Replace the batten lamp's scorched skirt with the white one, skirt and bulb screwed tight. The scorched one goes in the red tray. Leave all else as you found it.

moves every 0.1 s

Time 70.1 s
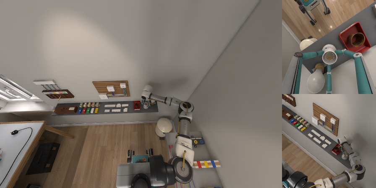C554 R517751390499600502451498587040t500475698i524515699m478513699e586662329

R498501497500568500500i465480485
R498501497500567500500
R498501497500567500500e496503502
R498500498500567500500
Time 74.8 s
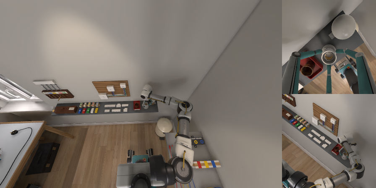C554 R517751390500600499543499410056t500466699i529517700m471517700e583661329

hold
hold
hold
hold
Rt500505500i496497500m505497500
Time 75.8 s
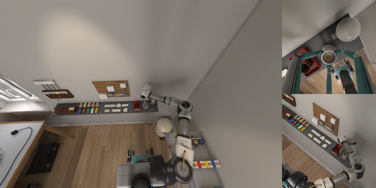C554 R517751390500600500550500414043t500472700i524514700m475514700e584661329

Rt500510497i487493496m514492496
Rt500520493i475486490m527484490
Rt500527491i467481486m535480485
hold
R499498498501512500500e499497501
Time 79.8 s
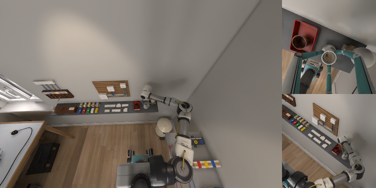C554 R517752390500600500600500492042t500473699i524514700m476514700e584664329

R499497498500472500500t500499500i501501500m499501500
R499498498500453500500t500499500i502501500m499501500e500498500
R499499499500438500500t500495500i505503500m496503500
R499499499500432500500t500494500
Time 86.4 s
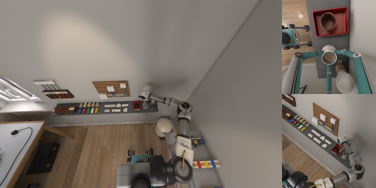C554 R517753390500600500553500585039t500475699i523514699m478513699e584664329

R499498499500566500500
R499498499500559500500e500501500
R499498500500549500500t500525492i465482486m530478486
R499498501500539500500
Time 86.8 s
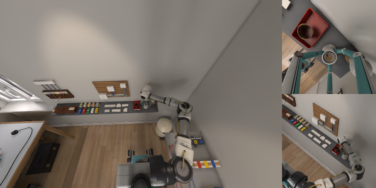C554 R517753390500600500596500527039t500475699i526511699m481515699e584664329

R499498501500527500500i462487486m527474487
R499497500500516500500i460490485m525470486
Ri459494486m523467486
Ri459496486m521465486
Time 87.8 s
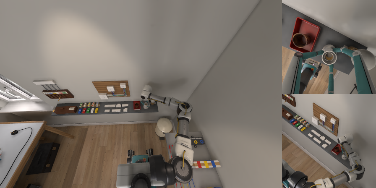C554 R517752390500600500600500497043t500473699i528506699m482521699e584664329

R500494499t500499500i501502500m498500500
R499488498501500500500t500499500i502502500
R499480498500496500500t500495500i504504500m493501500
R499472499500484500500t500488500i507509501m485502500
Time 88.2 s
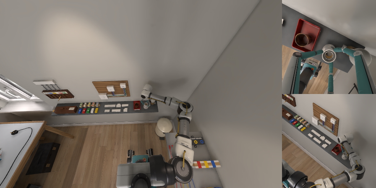C554 R517749390500600500600500498049t500469699i530508699m479522700e585663329

R499467499500471500500t500486500i507511501m483502500e502483500
R499468499500461499500t500492500i505509500m490500500e502483499
R499472498500455499500t500498500i502505500e499486501
R499481499500449499500m500499500e501492499
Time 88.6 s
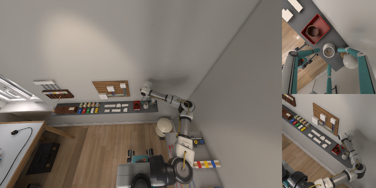C554 R517738390500600500590500543073t500457699i537520700m463522700e585657329

R499489499500444500500m500499500e500495500
R499494499500441500500
R499496499500439500500
R499497498500439500500
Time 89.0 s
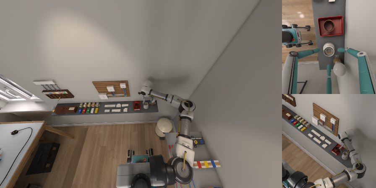C554 R517736390500600500543500590073t500457699i537521700m463522700e585656329

R499497499500439500500
R499496499500439500500e500500500
R499496499500439500500e498496501
R499496499500439499500
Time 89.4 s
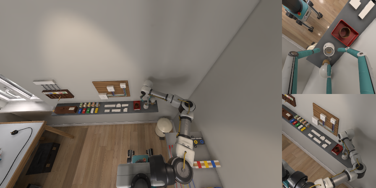C554 R517735390500600500474500596073t500457699i537521700m463522700e585656329

R499496499500439499500
R499496498500439500500
R499496499500439500500
R499496499500439500500e500499500
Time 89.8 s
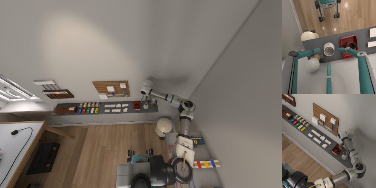C554 R517735390500600500417500556073t500457699i537521700m463522700e585657329

R500496499501439500500e501498500
R508494503501443499500e505498498
R519493506502448499500e512498495
R527491509503452499500e518498492
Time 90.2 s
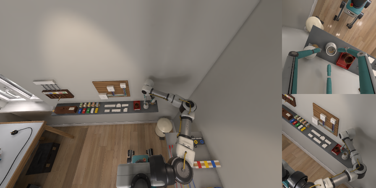C554 R521733392500600501400500494073t500457699i537521700m463522700e587655328

R530491511504455499500e520498491
R533492514503461499500e516499493
R536496518503468499500e514499494
R534505521502479499500e509504496
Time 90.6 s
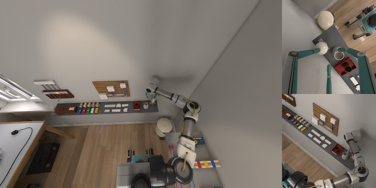C554 R530731397500600504411502455073t500457699i537521700m463522700e593655326

R529516519501489499500
R518526513
R508531507
R501528502
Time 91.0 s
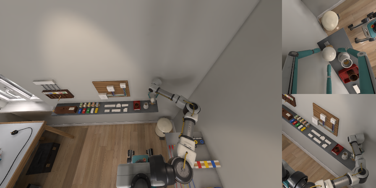C554 R538740402500600505416502446073t500457699i537521700m463522700e593658325

R499521500
R499513500
R499507499
R499503499
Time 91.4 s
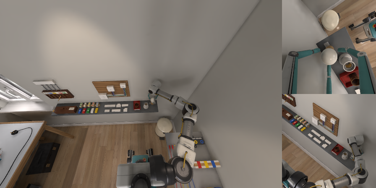C554 R538745403500600505416503446073t500457699i537521700m463522700e593661325

hold
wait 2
Rt500503500i497499500m502498500
Rt500505500i495498500m504497500
Rt500505500i495498500m504497500
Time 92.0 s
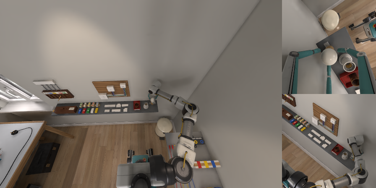C554 R538745403500600505416503447067t500460699i535520700m465520700e593662325

Rt500505500i495497500m505498500
Rt500505500i495497500m505498500
Rt500505500i495497500m505498500
Rt500501500i499499500m501499500
Rt500509498i487492496m513492497
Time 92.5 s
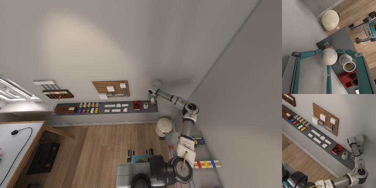C554 R538745403500600505416503447057t500465700i530517700m469518700e593662325

Rt500519495i474485492m526485492
Rt500527492i465480487m535480487
R499497499i466481488m534481488
R499491499
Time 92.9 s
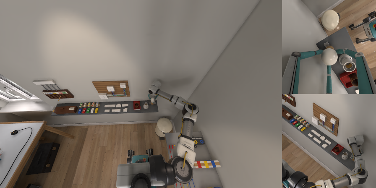C554 R538745403500600505416503447053t500468698i529517699m471518699e593662325

R499482499t500524494m533479488
R499472498
R498465497500499500500e501483500
R492460492500497500500e502481499
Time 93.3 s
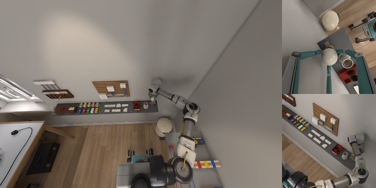C554 R538738402500600505416503446053t500468698i528517699m471517699e594658325

R486459486500495500500e502481499
R478465479500490500500e500485500
R473475477500484500500e498489501
R471486480500480500500m534480488
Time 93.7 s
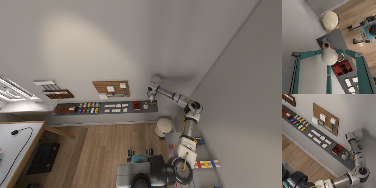C554 R533727398499600505420503440053t500468698i528517699m471517699e594652325

R473494484500478500500
R475496489499477500500
R477497490499477500500
R478499491500477500500
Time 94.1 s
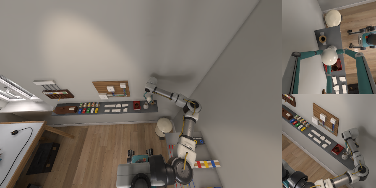C554 R524725393498600505438503422053t500468698i528517699m471518699e591652326

R479501491500478500500
R482505493500477500500
R485509494500479500500
R491508496500485500500
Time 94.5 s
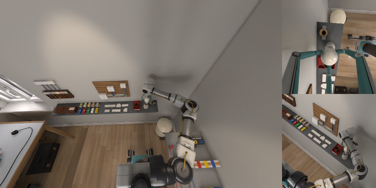C554 R518727391497600504464502407053t500468698i528517699m471518699e589654327

hold
hold
hold
hold
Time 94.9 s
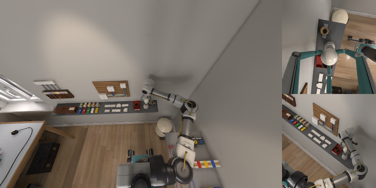C554 R517728390497600503470502405053t500468698i528517699m471518699e589655328

R499503499e503500498
R500508500500500501500e501502500
R500511500
R500511500
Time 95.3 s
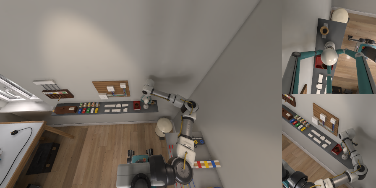C554 R517730390496600503470502405053t500468698i528517699m471518699e589654327

R499510499
R499510498m535481488
R499510498
R499509499
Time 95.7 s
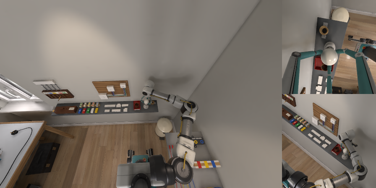C554 R517734390496600503470502405053t500468698i529517699m471518699e589656327

R499506499
R499502499
Ri465481488m534480488
hold
hold
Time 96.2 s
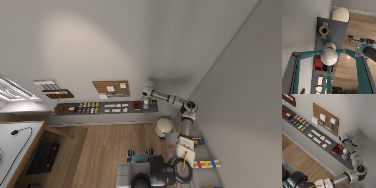C554 R517735391496600503470502405053t500468698i529517699m471518699e589657327

R499501498500522500500
R499501497500544500500
R499501497500560500500e500500500
R498501497500566500500
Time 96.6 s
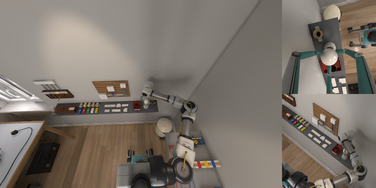C554 R517735391497600505430502429053t500468698i529517699m471518699e589657327

R498501497500568500500
R498501498500569500500
R497501498500569500500e491501504
R497501498500568500500
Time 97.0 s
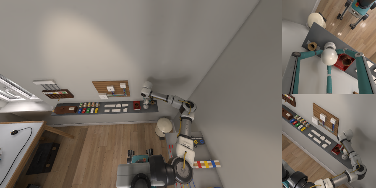C554 R517735390501600506401502490053t500468698i529517699m471518699e587657328

R497501498500568500500t500523494i465482487
R497501499500568500500e490501504
R497501499500569500500
R498501500499569500500
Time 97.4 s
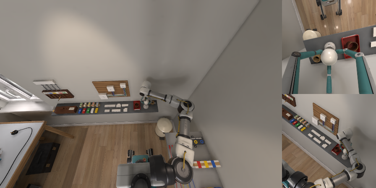C554 R517735390505600502429502571053t500468698i528517699m471518699e584657330

R498501500500569500500e492502503
R498501500500569500500
R498501500500569500500
R499501500500569500500e497502501
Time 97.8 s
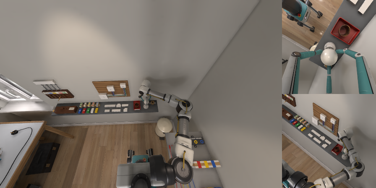C554 R516735390505600498501502600053t500468698i528517699m471518699e581658331

R499501500500568500500
R499501500500568500500
R499501500500569500500e502502499
R500501500500569500500
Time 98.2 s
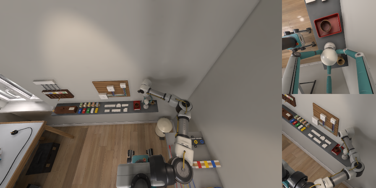C554 R516735390503600495564502577053t500468698i528517699m471518699e581658331

R500501500500569500500
R500501500500565500500e507502497
R500501499500547500500
hold
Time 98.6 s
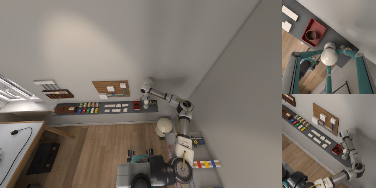C554 R516736391499600495599502515053t500468698i528517699m471518699e583658330

hold
R499501499500503500500
hold
hold
R499500499t500512497i482491495m518490495
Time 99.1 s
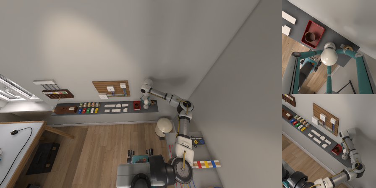C554 R516736391498600495600502506054t500468698i528517699m470518699e583658330

R499499499t500499500i500500501m500500501
R499499499500497500500i501500500m499500500
R499499499500491500500t500499500i501501500m499501500
R499499498501474501500t500499500i501501500m499501500
R499499498502456502500t500498500i502501500m499501500
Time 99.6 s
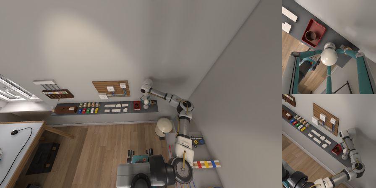C554 R516736390499600495599502517059t500465698i530519699m468519700e583658330

R500499498503443502500t500497500i503501500m498502500e503500499
R500498498503437502500i503501500m498501500
R499498498503435501500t500498501
R499499498503435501500t500498501i502500500
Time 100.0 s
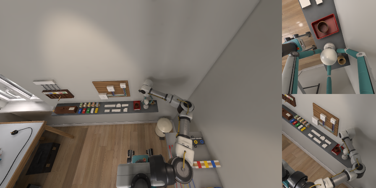C554 R517736391499600497565503576064t500462699i533520699m466520700e584659329

R499499498503435500500e504500498
R499499498502435500500t500499500
R499498498502434500500t500499500
R499499498501434500500e502499499
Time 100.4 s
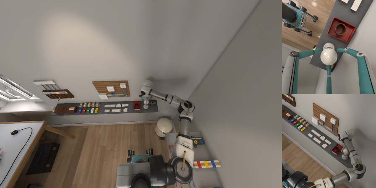C554 R517736390500600500504500600066t500461699i534520699m466520700e585659329

R499499499500434500500
R499498499500435500500
R499499499500435500500
R499499498500435500500e500499500
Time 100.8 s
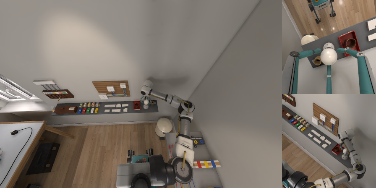C554 R517736390500600500434500575066t500460699i534520699m466520700e585659329

R499499498500434500500
R499498499501434500500
R499499499501434500500
R499499499501435500500e499500501
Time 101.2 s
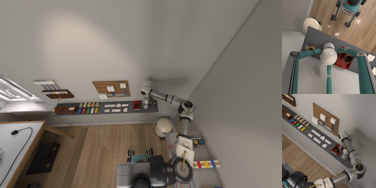C554 R517736390500600500400500508066t500460699i534520699m466520700e585659329

R499499499500435499500
R499498499500435499500
R499499499500435500500e500499500
R499499499500438500500
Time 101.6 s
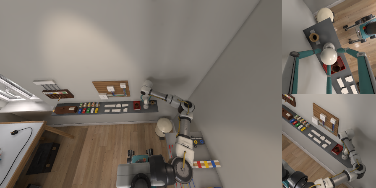C554 R517736390500600500428500430066t500460699i534520699m466520700e585658329

R500499499500456500500
R499499498500476500500
hold
hold
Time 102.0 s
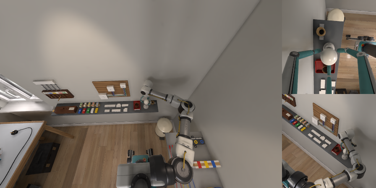C554 R517736390500600500460500408066t500460699i534520699m466520700e585658329

hold
hold
Rt500505500i496498500m504497500
hold
Rt500505500i496498500m505497500
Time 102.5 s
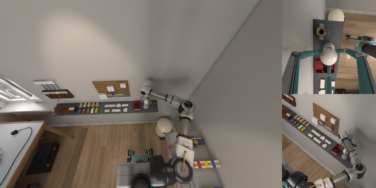C554 R517736390500600500460500408058t500465699i531518699m470518700e585658329

Rt500500501i496498500m505497500
R499498499t500499500i496498500m501500500
Rt500505499i495497499m506497499
Rt500516496i482490495m519489494
Rt500525493i470483490m531482489
R499498499501511500500t500527492i466480487m535480487
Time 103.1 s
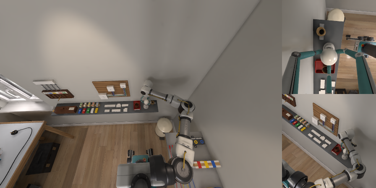C554 R517736390500600499460499408053t500467699i529517699m472517699e585658329

R499498498501532500500t500526493
R499498498500551500500i466481488m533479488e500500500
R499498498500561500500
R499498499500565500500
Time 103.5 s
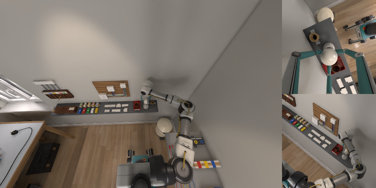C554 R517736390500600500417500444053t500467698i528517699m472517699e585658329

R498498499500566499500e500500499
R498498499500566500500
R498498499500566500500
R499498499500566500500e500500500
